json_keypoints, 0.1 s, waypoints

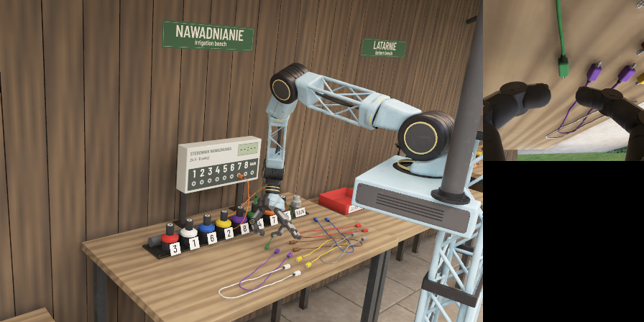R 632 -146 54, -21 38 -90, -96 -24 12, 26, tips 0 -26 158, 30 125 157, 0 23 160, -30 125 157. Camera -219 1374 868, 53 -80 -28, -82 -57 8
{"arm": {"points": [657.0, -192.0, 161.6, 653.9, -140.7, 50.7, 609.6, -151.8, 56.4], "thumb": [0.0, -25.9, 157.9], "index": [30.3, 125.0, 156.7], "middle": [0.0, 23.4, 160.1], "ring": [-30.3, 124.9, 156.6]}}

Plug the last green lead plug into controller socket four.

{"arm": {"points": [654.9, -192.4, 146.9, 652.4, -141.9, 35.7, 608.4, -153.0, 41.0], "thumb": [0.0, -26.6, 158.0], "index": [30.3, 124.2, 156.8], "middle": [0.0, 24.1, 159.9], "ring": [-30.3, 125.4, 156.6]}}
